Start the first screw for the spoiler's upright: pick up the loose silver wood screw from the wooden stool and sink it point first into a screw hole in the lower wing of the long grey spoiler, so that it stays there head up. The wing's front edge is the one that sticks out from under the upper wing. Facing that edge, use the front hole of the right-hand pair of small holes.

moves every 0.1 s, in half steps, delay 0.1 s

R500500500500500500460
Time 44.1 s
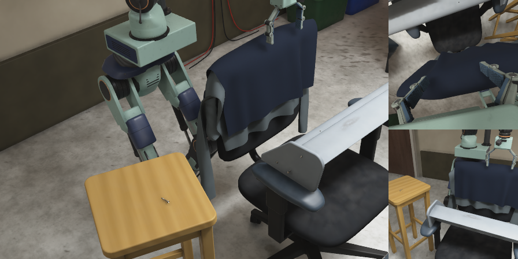C536 R567699648500600499425500434138e492583659

R495500489500500500460
R490498470500500500460
R478498446500498500460
R467500429500498500460
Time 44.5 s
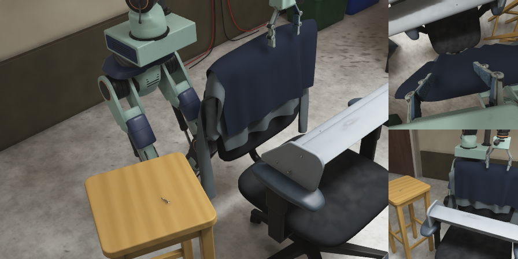C536 R564699641500600499425499434098e491583657

R456502419500498500460
R447504412500500500460
R441506409500500500460
R440508412500498500462
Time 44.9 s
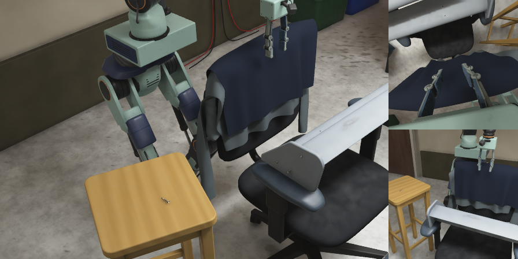C536 R553700622500600500426500433040e485581651

R441510414
R438512413
R437512414
R437514415
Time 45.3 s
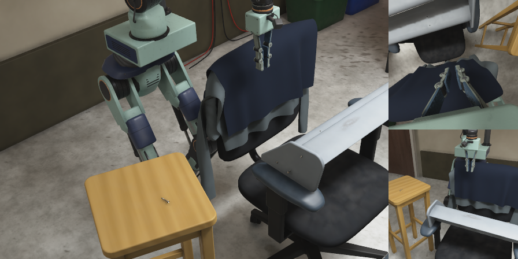C536 R539702603500600500426500433016e481581644

R437514415500498500500
R437516415
R435516416
R435518416
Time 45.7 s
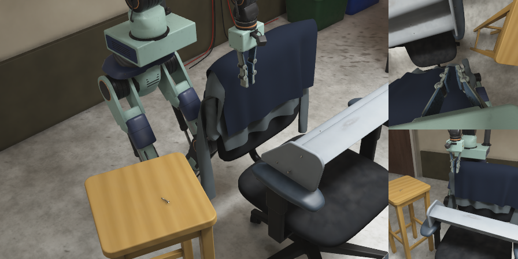C536 R525706584500600501427501432016e477583636

R437518415
R436520418498498501500
R436522418
R436524418
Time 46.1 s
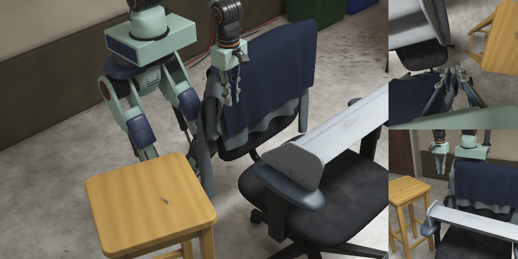C536 R512709568500600500427500431016e475586629

R435526416
R434526419
R435528421
R438530422498498501500
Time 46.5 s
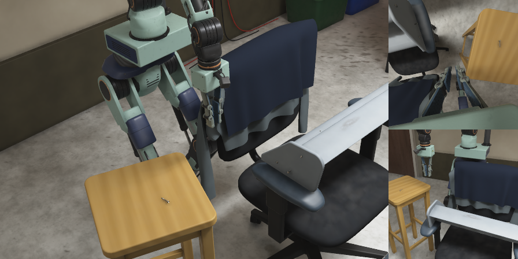C536 R496716548500600500427500431016e470594614

R437534420
R437536420
R438540422499500498500
R439544425
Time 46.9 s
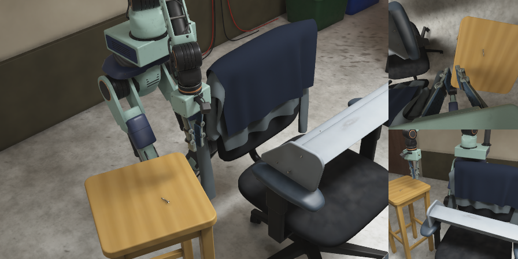C536 R482724530500600501428501431016e465606601

R443550428
R447554433
R454554441
R465550456
